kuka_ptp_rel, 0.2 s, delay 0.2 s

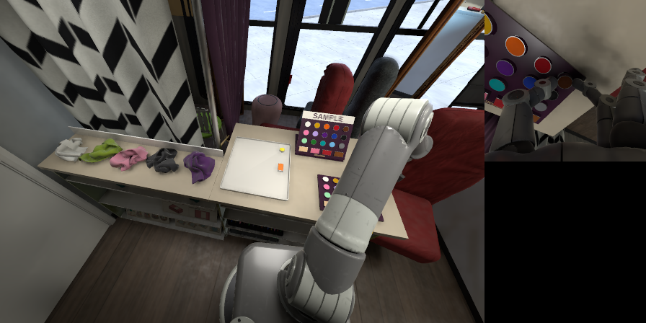R joints 21 47 -30 89 12 59 -17, 520 -411 36, 1 -2 -100, 50 -86 2, 26, tips 0 -26 176, 30 113 166, 0 23 178, -30 113 166. Torso joints 758. Base. Camera 15 164 771, 62 6 -78, 10 -99 0

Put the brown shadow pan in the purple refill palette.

GRIP(30.3)
SET_thumb({thumb_x 0.0, thumb_y -4.0, thumb_z 0.1})
SET_index({index_x 0.0, index_y -0.4, index_z 1.2})
SET_middle({middle_x 0.0, middle_y 3.4, middle_z 0.1})
